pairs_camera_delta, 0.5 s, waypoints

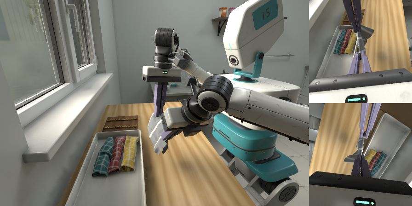R 14 36 611, -8 95 30, -92 4 -39, 3. L 42 108 549, -32 49 81, 92 -4 39, 9. Base. Camera 485, -1 -94 -34

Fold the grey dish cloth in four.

R: position x=+10 y=-17 z=+46 rotation rx=+14.8 ry=-3.9 rz=-0.2 grip=-2 | L: position x=+14 y=-4 z=+68 rotation rx=+14.6 ry=-3.8 rz=+0.0 grip=-3 | base forward=+0 left=+0 turn_left=+0.0
